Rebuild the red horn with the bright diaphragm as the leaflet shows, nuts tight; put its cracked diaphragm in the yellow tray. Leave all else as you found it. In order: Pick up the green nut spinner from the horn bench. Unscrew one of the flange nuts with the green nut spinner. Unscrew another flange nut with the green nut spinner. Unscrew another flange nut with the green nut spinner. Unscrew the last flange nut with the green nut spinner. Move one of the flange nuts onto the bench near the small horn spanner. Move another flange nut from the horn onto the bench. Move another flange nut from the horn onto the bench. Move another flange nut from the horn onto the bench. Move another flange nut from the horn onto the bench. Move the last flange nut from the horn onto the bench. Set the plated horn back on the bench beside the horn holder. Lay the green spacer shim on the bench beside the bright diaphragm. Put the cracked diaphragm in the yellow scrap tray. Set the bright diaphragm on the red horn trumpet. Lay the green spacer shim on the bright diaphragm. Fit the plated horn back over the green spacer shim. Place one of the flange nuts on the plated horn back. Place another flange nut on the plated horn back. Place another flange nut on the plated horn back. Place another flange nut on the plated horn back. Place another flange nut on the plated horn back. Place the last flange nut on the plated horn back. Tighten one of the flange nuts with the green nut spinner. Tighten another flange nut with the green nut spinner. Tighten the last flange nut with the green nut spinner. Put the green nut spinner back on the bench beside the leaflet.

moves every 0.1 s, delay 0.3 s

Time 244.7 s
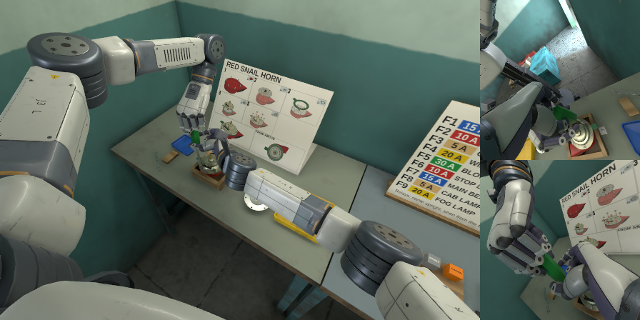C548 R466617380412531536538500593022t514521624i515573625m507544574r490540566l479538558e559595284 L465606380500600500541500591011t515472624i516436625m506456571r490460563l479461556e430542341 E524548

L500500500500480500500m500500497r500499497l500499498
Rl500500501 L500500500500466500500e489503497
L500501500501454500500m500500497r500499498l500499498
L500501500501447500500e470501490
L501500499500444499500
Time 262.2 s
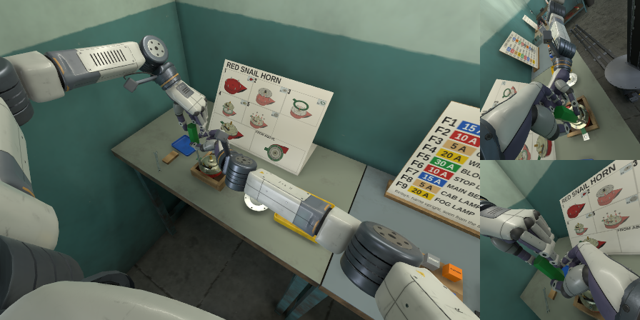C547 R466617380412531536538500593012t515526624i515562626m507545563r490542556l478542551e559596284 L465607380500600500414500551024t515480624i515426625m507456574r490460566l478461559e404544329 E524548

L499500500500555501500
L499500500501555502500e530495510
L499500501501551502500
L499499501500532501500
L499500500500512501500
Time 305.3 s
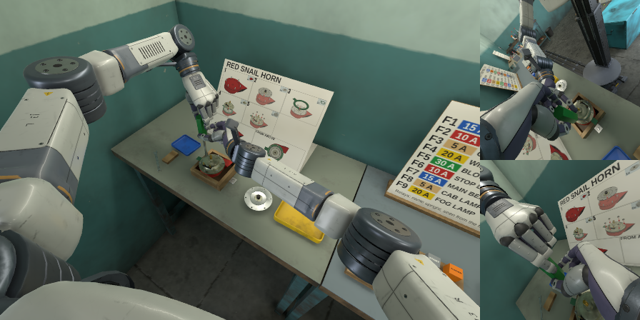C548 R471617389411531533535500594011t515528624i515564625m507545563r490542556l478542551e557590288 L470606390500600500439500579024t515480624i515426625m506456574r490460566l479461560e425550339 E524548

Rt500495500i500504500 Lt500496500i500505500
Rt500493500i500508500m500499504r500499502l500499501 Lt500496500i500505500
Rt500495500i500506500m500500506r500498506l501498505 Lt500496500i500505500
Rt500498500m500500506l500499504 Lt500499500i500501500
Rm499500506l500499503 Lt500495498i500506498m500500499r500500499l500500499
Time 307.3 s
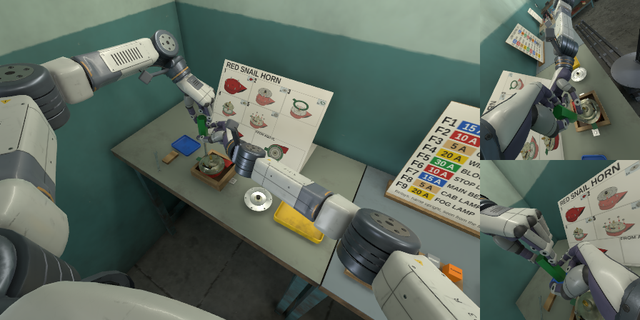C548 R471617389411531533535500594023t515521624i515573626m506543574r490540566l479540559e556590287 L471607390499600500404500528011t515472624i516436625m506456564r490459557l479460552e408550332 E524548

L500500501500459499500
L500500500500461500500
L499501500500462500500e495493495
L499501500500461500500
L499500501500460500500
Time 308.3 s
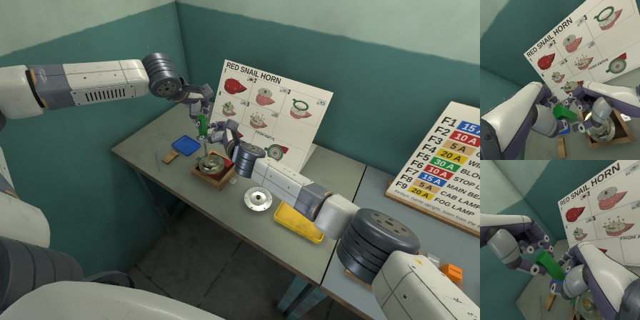C547 R471617389411531533535500594023t515521624i515573626m506543574r490540566l479540559e556590288 L470607391500600499470499405011t515472624i516436625m506455562r490458556l478459551e394545321 E524548

L499500500500443501500
R500500500 L500500499499443501500e546501524
L500500498499442500500
L501501497499442500500e545498517
L501501497499443500500e545486513
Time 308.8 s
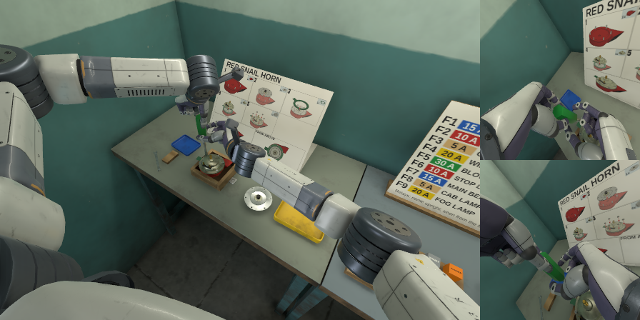C548 R471617389411531533535500594023t515521624i515573626m506543574r490540566l479540559e557590288 L469606390501600501561500421011t515472624i516436625m506455562r490458556l478459551e410543333 E524548

L501500498499450501500e542479509
L501499499499469501500t503488497r500499499
hold
hold
hold
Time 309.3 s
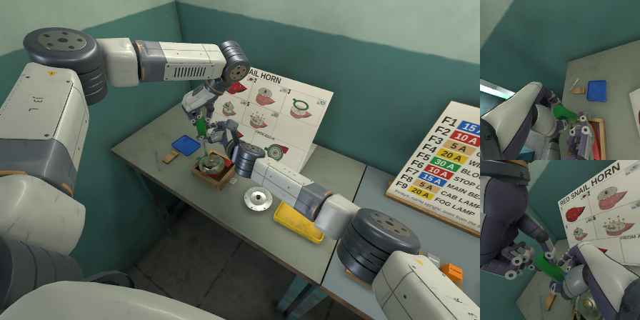C547 R471617389411531533535500594023t515521624i515573626m506543574r490540566l479540559e556590288 L469606389500600500600500507011t515472624i516436625m506455562r490458556l478459551e432539341 E524548

hold
hold
Rt500505500i500494500 Lt501492498i501508498
Lt500498500i500502500
Rt500505500i500494500 Lt500502500i500498500
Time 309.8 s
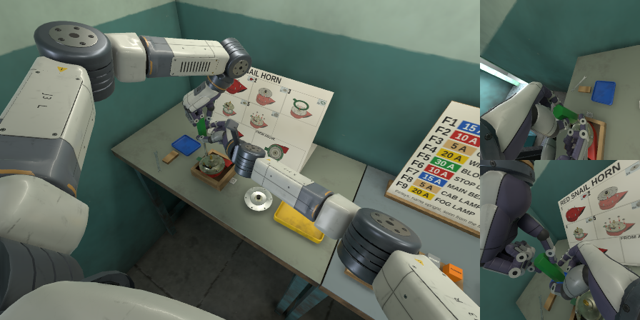C547 R471617389411531533535500594023t515521624i515573626m506543574r490540566l479540559e557590288 L469606389500600500599500517011t516472624i516436625m506455562r490457556l478459551e435539341 E524548

Rt500505500i500494500 Lt500504500i500497500
Ri500494500 Lt500506500i500493500m500500501r500500501l500500501
Rt500505500i500494500 Lt500507500i500492500m500501506r500500503l500501503
Rt500504499i500495498 Lt500504500m500500507r500503505
Rt500509498i501491497m500500498r500500498l500500499 Lm500500506r500502506l501502505
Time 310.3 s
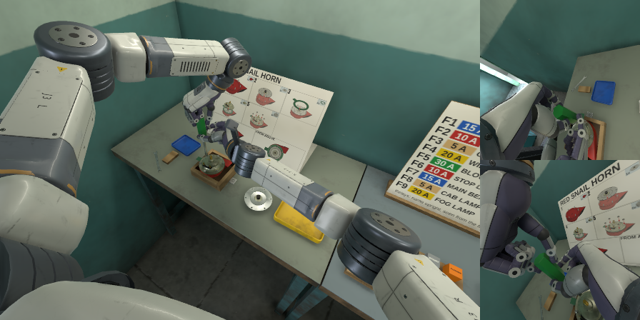C547 R471617389411531533535500594014t515526625i516566626m506543574r490540566l479540559e557590288 L469606389500600500599500516015t516474624i516434626m506455562r490457556l478459551e435539341 E524548

Rt501514496i502487496m500500497r500500497l500500497 Lt499500500m500500506r500501503l500500503
Ri502488496m500500497 Lm500501505r500500502l500500503
Rt501515496i502486496m500500497r500500497l501500498 Li499500500r500500502l500500502
Rt501514496m500500497r500500497l501501498
Rm500500497l501501498 L500500500500503500500r500500502l501500501
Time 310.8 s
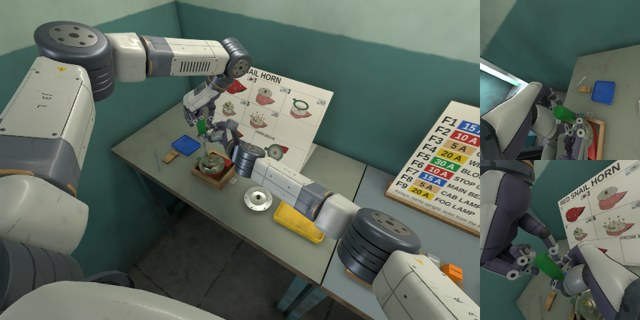C548 R471617389411531533535500594011t515528625i515564625m506544572r490540564l479540558e557590288 L469606389500600500599500516024t515480624i516426626m506456571r490460562l478460556e435539341 E524548

Rm500500497r500500497l500500498 L500500501500511500500r500500502l501500501
Rm500500497l500500498 L500500501500523500500r500500502
Rm500500497r499501497l500500498 L501500501500539499500l500501501e477490493
L500500501500551499500
Rm500500497l500501498 L500500500500556500500e462490486
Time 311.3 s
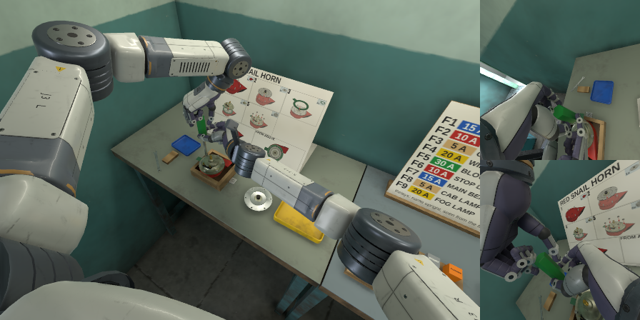C548 R471617389411531533535500594010t515528624i515564626m506544568r491540560l479540554e557590288 L469606389500600500599500510024t515480624i515426626m506457574r490460565l479460558e434538341 E524548

L500500500500556500500
Rm500501498r500501499l500501499 L501500501500556500500
L501500501500556499500e453504476
L501500501500557499500
Rr500501499 L500500500500556499500e460508474
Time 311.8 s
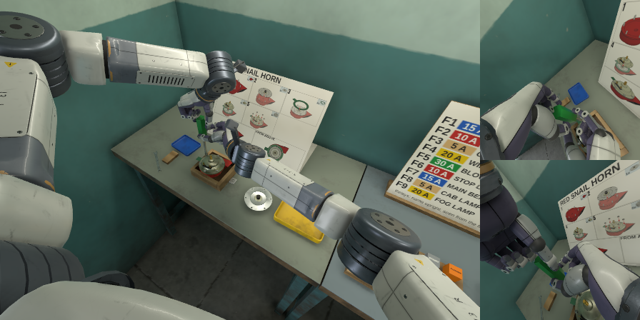C547 R471617389411531533535500594010t515528624i515564626m506544563r490541557l478541551e557590288 L470606390500600499572500431024t515480624i515426626m506457574r490460566l478461559e417534335 E524548

L500500500500550499500
L500500500500545499500
L500501501500541499500
L500501501500538499500e492502493
L499500501500536500500
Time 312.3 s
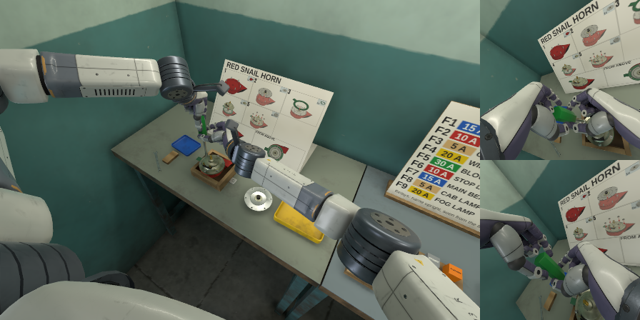C547 R471617389411531533535500594011t515528624i515564626m506545562r490542556l478542551e557590288 L470607390499600499483499401024t515480624i515426626m506457574r490460566l478461559e397537323 E524548

L500499501500536500500e500509501
L500500501500537500500e502519504
L500500501500538499500e505524507
L500500500500541499500e511523512
L500501499500547500500
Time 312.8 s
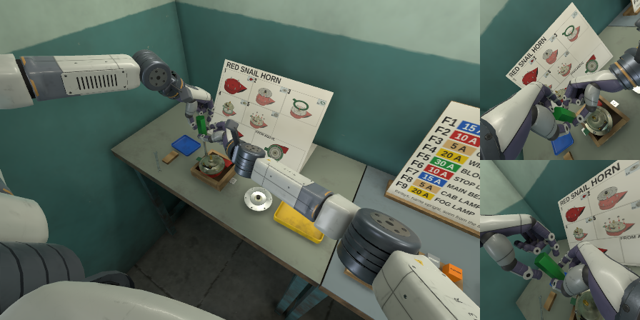C547 R471617389411531533535500594011t515528624i515564626m506545562r490542556l478542551e557590288 L470606390499600500425499434024t515480624i515426626m506457574r490460566l478461559e393540320 E524548

L500500499500553500500
L501500500500556500500
L501500500500557500500
L501500500500558500500e558501529
L500499500500550500500
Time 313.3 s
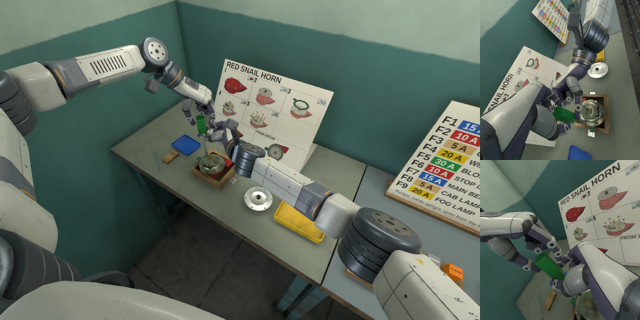C547 R471617389411531533535500594011t515528624i515564626m506545562r490542556l478542551e557590288 L470606390500600500400500506024t515480624i515426626m506457574r490460566l478461559e402550328 E524548

L500499500500529501500
hold
hold
hold
hold
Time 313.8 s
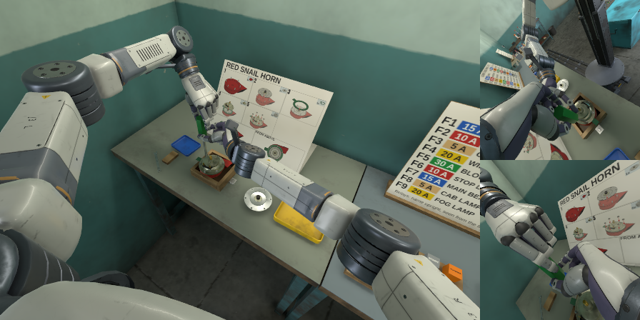C548 R471617389411531533535500594011t515528624i515564626m506545562r490542556l478542551e556590287 L470607389501600500438501579024t515480624i515426626m506457574r490460566l478461559e424552339 E524548

hold
Rt500508498i501491498 Lt500496500i500506500
Rt500501500i500498500
Rt500498500i500502500 Lt500496500i500506500
Rt500496500i500504500 Lt500496500i500506500
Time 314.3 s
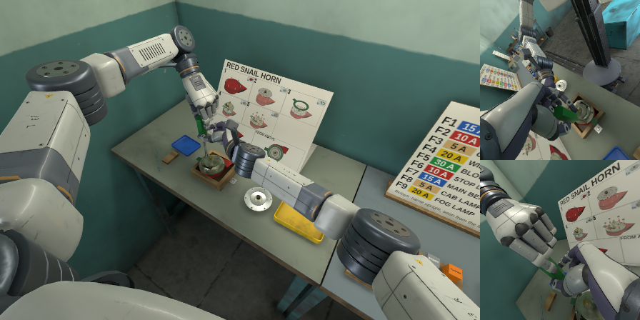C548 R471617389411531533535500594011t515528624i515564626m506545562r490542556l478542551e556590287 L470607389500600500439500579024t515480624i515426626m506457574r490460566l478461559e425552339 E524548

Rt500493500i500508500m500500502r500499501l500499501 Li500506500
Rt500493500i500507500m500499506r500497503l500500503 Lt500496500i500506500
Rt500497500m500498507r500498506l500499503 Lt500496500
Rm500499507l501497504 Li501505498
Rm500500506r500500503l501498505 L500500500t501492498i502510497m500500498r500500498l501499498
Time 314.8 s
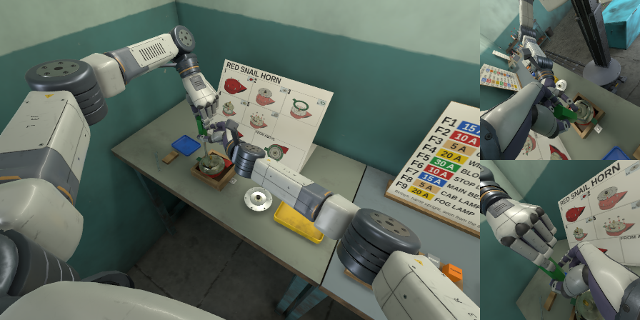C548 R471617389411531533535500594018t515524624i515569626m506545563r490542556l478542551e556590287 L470607389500600500439500579014t515474624i515434626m506457574r490460566l478461559e425552339 E524548

Rr500500502l500500503 Lt501487496i502514495m500500497r500500497
Rr500500502l500501503 Li502512496m500500497l501500497
Rr500500502l500500502 Lt501486496i502513496m500500497r500500497l500500498
Rm500500501r500500502 Lm500500497r500500497l500500498
Rr500500502 Lm500500497r500500497l500500498
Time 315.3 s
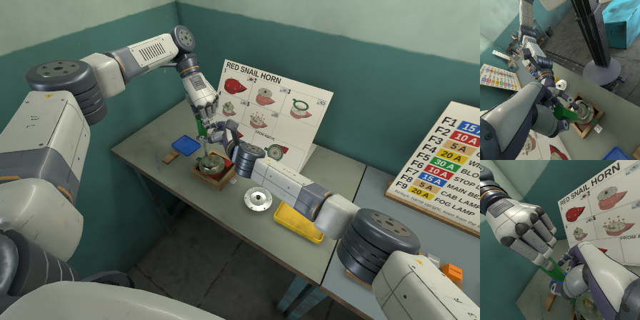C548 R471617389411531533535500594022t515521624i515573626m506543573r490540562l479539557e556590287 L470607389500600500439500579012t515474625i516437625m506456573r490460565l479461558e425552339 E524548

L500500500500497500500
L501500501500488500500m500500497r500499497l501499498e488497495
L500500501500475500500
L499500501500459500500t502487497m500500497r500499497l500499498
L499500501500448500500e448496475
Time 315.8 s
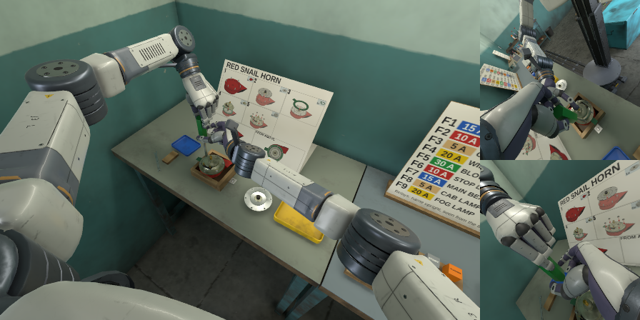C548 R471617389411531533535500594023t515521624i515574626m506543574r490540566l478539559e556590287 L470607389500600500438500578011t515473624i516437625m507456568r490460560l479460555e424552339 E524548

L499500501501443500500m500499498r500499498l500499498
L500500501501445499500
L500500501501449499500
L500500501500454499500m500500499r499498499e475490479
L500500501500458499500
